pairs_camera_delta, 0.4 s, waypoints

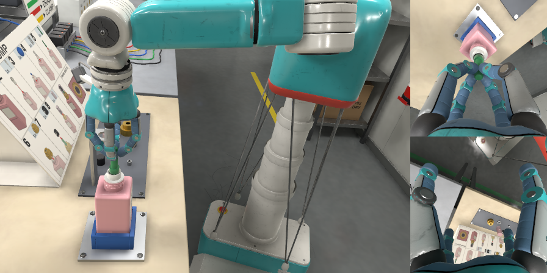R 90 -417 1056, -13 82 56, -24 52 -82, 126, tips 0 -73 123, 72 0 123, 0 72 123, -72 0 123. L -156 23 592, -13 82 55, -8 -56 82, 7, tips 0 10 123, 10 0 123, 0 -10 123, -11 0 123. Base. Camera 591, 14 -82 -56

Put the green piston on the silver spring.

R: position x=+1 y=+0 z=+0 | L: position x=-2 y=+13 z=+9 grip=-7 thumb thumb_x=+0 thumb_y=-8 thumb_z=-5 index index_x=-12 index_y=+0 index_z=-7 middle middle_x=+0 middle_y=+14 middle_z=-8 ring ring_x=+12 ring_y=+0 ring_z=-7 | base forward=+0 left=+0 turn_left=+0.0
